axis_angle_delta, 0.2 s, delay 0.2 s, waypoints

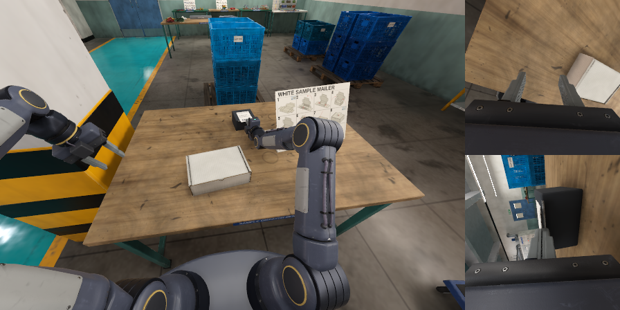R 768 -194 84, 98 11 -18, -18 -2 -98, 0. L 436 336 212, 17 -26 -95, 46 -83 31, 55. Base. Camera 52 -10 592, 68 -9 -73, -13 -99 0

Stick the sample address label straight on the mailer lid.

right position: -1.9 1.4 8.5; rotation: 0.60 -0.64 0.47 0.2; gripper: 0.0
left position: 0.0 -0.1 0.0; rotation: -0.27 -0.80 -0.54 0.7
base: 0.0 0.0 0.0
